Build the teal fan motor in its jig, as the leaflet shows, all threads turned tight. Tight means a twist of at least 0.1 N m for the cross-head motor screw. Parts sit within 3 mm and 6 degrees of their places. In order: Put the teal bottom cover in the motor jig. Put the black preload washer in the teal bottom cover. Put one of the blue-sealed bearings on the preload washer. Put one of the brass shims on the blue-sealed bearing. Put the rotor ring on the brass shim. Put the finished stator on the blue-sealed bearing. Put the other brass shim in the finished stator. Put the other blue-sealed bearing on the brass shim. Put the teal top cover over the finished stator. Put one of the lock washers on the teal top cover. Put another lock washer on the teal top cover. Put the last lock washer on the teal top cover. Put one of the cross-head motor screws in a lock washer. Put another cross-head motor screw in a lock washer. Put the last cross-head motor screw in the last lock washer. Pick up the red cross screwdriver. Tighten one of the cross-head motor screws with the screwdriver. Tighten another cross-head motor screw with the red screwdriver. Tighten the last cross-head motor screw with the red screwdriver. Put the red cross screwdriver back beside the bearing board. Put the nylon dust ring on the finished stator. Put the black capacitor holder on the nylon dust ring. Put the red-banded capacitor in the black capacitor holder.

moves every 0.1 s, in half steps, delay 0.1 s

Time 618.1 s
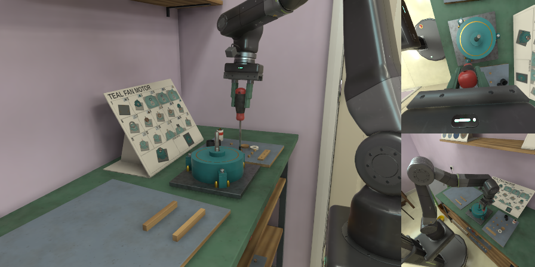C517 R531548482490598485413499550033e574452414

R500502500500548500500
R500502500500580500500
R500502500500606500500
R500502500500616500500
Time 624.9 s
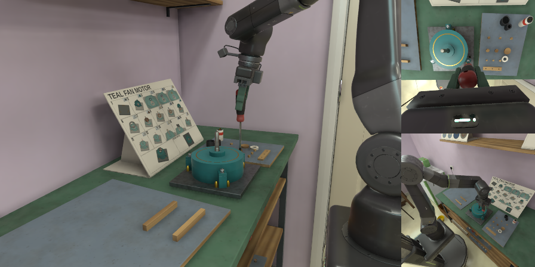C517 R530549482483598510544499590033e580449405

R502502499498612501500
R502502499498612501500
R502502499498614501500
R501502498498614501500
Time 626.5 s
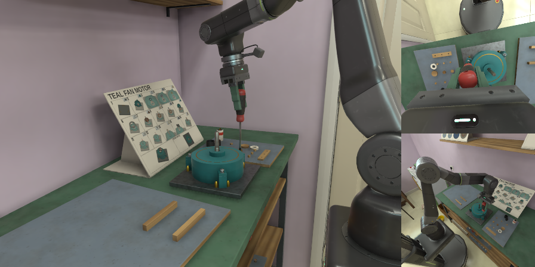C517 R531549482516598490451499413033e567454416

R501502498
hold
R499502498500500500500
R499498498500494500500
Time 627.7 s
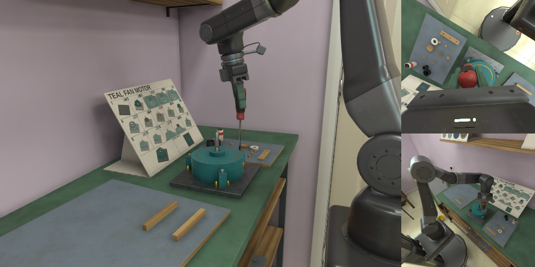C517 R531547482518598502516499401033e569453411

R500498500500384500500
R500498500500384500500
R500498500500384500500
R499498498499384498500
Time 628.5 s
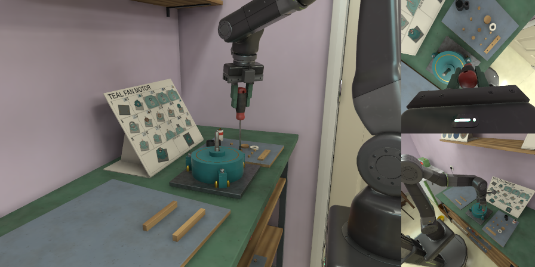C517 R531547482495598517595500531033e579449402

R499498496502384499500
R499498498499384498500
R499500496499384498500
R499500496500384500500
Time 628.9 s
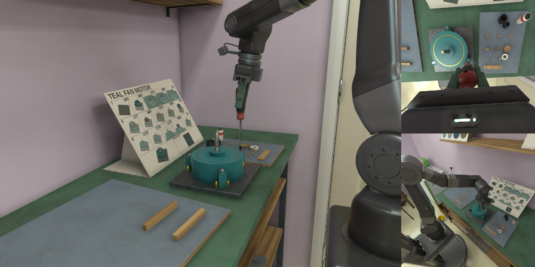C517 R530547482483598508538499592033e580449404

R501498496500384500500
R501498498500384500500
R501500498502384499500
R501500496502402499500
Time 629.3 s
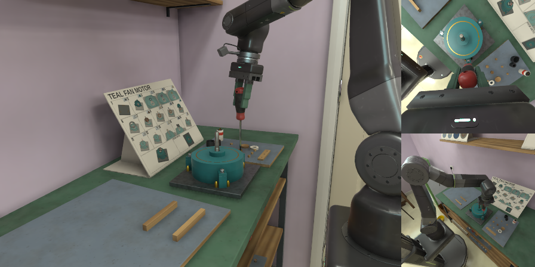C517 R530547482484598491445499584033e577451410

R501498496500428500500
R501498498500456500500
R502502499500482500500
R501504498500496500500
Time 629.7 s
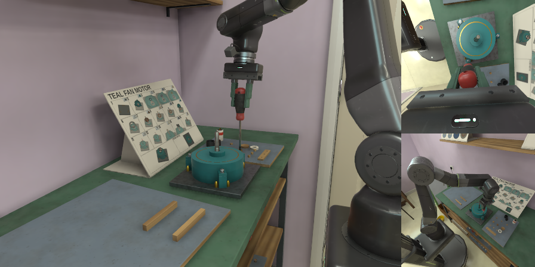C517 R530547481490598485414499551033e574452414

R501508498
R501508498500514500500
R501504498500538500500
R499502498500568500500
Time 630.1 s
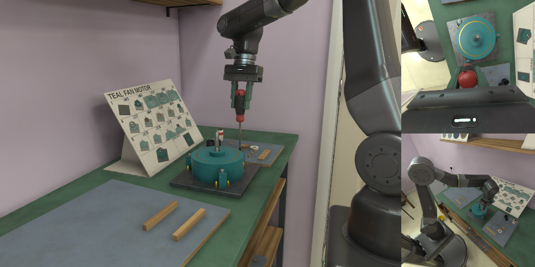C517 R530549481490598485415499553033e574452414

R500504500500596500500
R500504500500614500500
R500504500500618500500
R500504500499618498500
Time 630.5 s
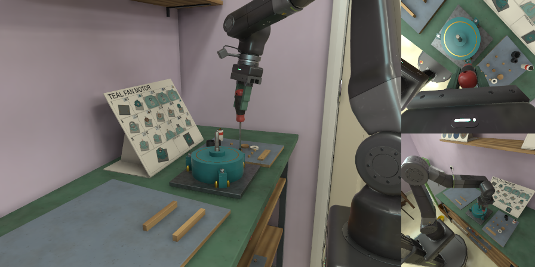C517 R530549482482598497474498597033e577451410

R501504502498620501500
R502504501498618501500
R502504499498614501500
R502504499500614500500
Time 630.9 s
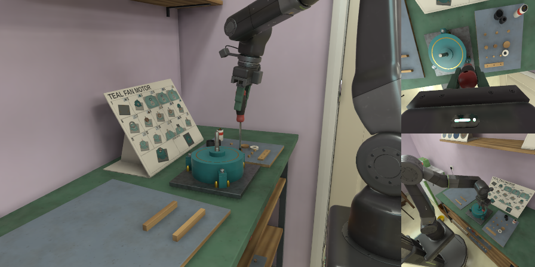C517 R530549482485598512557499582033e580449404

R504504499498614501500
R504504499498614501500
R503504497498616501500
R503504497500618500500
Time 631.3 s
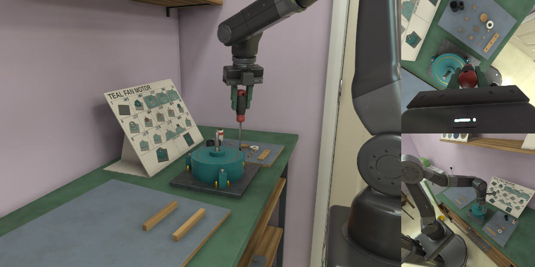C517 R531549482499598519599499512033e578449403

R503504497498618501500
R503504497499618502500
R501504496501618502500
R501504496500620500500
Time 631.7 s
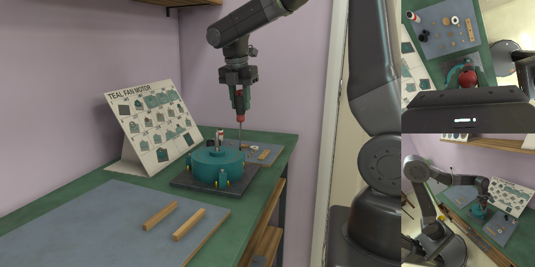C517 R531549482513598513573500431033e573451407

R501504496500620500500
R501504496501618502500
R500504494502618501500
R501504496502606501500
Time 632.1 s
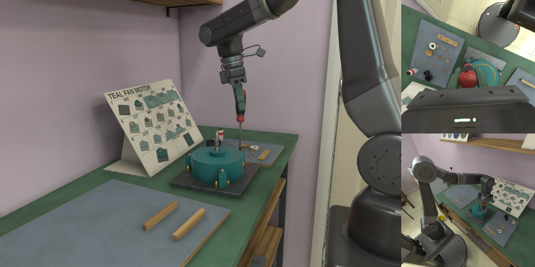C517 R531549482518598500505499400033e568453412

R499504496500582500500
R499504498500552500500
R499504498502524499500
hold
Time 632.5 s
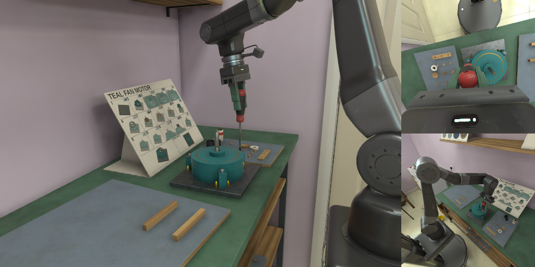C517 R531549481515598489445499416033e567454416

hold
R501494498501492502500
R501486498500482500500
R501486498500468500500
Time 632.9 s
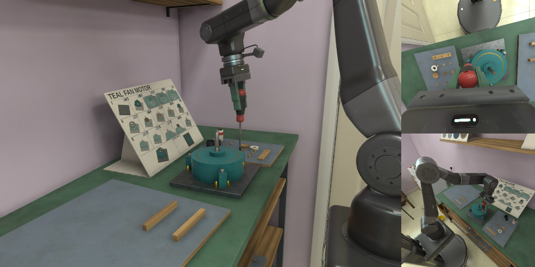C517 R531548481515598490448499415033e567454415

R502494499500454500500
R502498499500430500500
R502498499500408500500
R502498499500396500500
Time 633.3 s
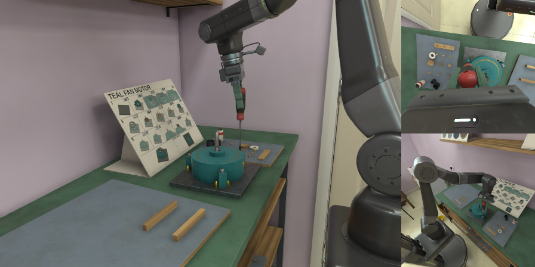C517 R531547482518598497488499401033e568454413

R502498499500394500500
R500498500500394500500
R500498500500392500500
R500498500500392500500
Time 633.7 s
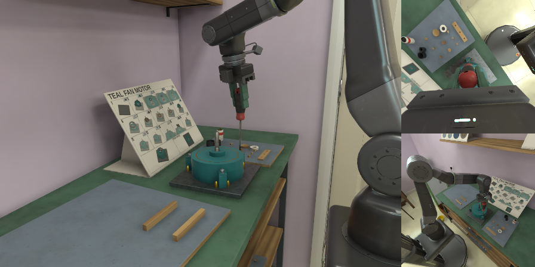C517 R531547482516598509554499416033e571452408

R500498500500394500500
R500500500500394500500
R498500499500392500500
R498498499500392500500
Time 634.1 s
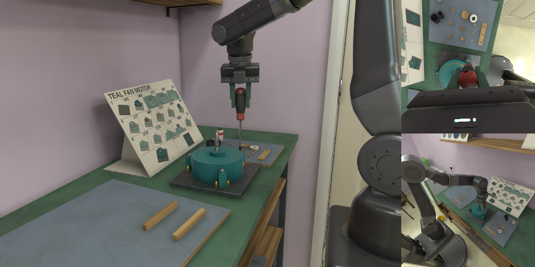C517 R531548482502598518600499491033e576450404

R499498498500394500500
R499498498502394499500
R499500498502398499500
R499498498500418500500
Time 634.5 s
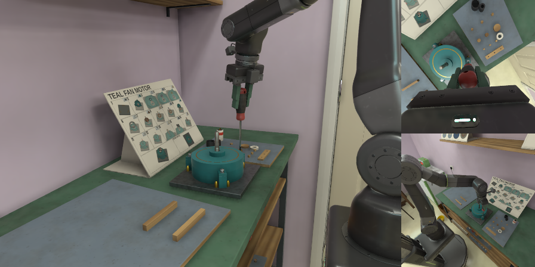C517 R531547482490598516582499557033e580449402

R499500498499444498500
R499500496499472498500
R501502498
R501506498
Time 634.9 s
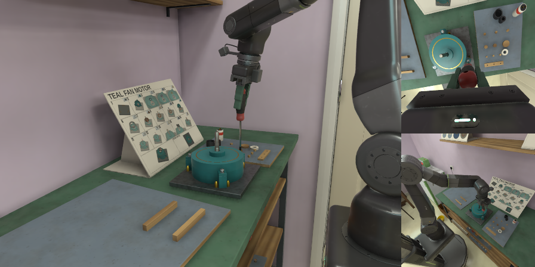C517 R530548482485598510550499587033e580449404

R501510498501502502500
R499506498500516500500
R502502499500536500500
R502502499500564500500
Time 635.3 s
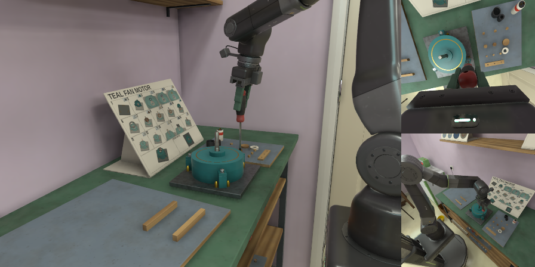C517 R530549482485598512557499582033e580449404

R502502499500588500500
R502502499500600500500
R504502499498602501500
R504502499498602501500
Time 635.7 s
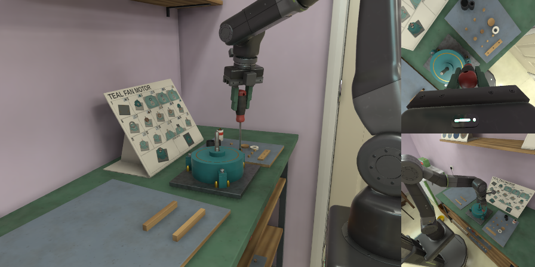C517 R531549482495598519595499531033e579449403

R503502497498598501500
R503502497500578500500
R501502498500552500500
R501502498500528500500
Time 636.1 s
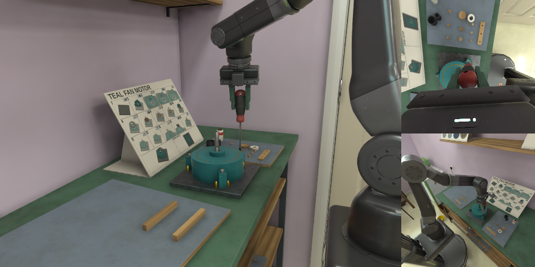C517 R531549482506598518596499470033e575450404

hold
hold
R501502498500494500500
R501498498500486500500
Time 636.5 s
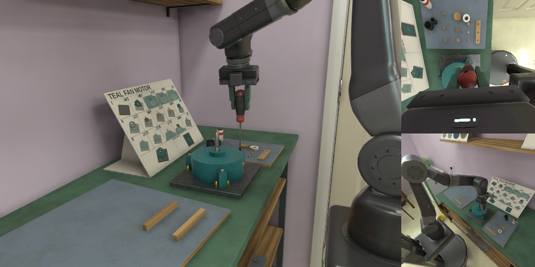C517 R531549482508598518593499464033e575450405

R502488499498488501500
R500472500498492501500
R499458498500480500500
R499456496502460499500
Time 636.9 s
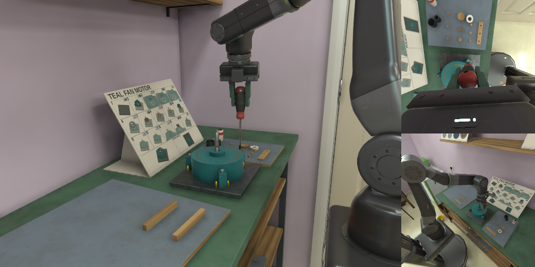C517 R531546483506598518596499471033e576450404

R499468496500430500500
R496482493500404500500
R490490482500392500500
R486494469500388500500
